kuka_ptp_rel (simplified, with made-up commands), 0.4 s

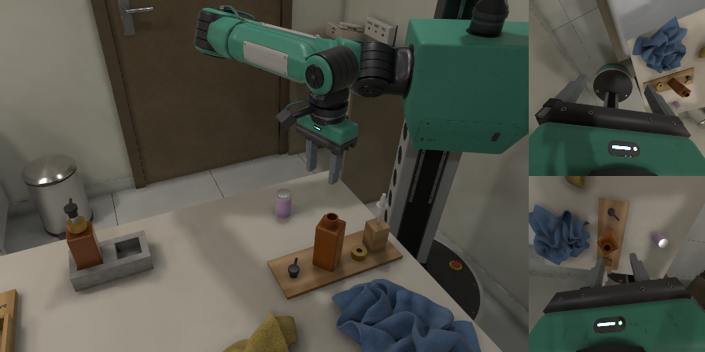R joints 141 70 -125 122 -69 93 -92, 443 -360 258, 0 0 -100, -65 -76 0, 48. L joints 122 20 -96 84 -61 98 -115, 572 46 374, 0 0 -100, 0 -100 0, 110. Torso joints 564. Base. Camera 1118 -375 740, -79 -12 -60, -14 99 -1

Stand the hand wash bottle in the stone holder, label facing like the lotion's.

R: PTP_REL {A1 -2.64, A2 -0.39, A3 0.53, A4 1.16, A5 -1.55, A6 -1.89, A7 31.15}
L: PTP_REL {A1 -0.02, A2 0.06, A3 -0.01, A4 0.14, A5 -0.02, A6 -0.07, A7 0.06}
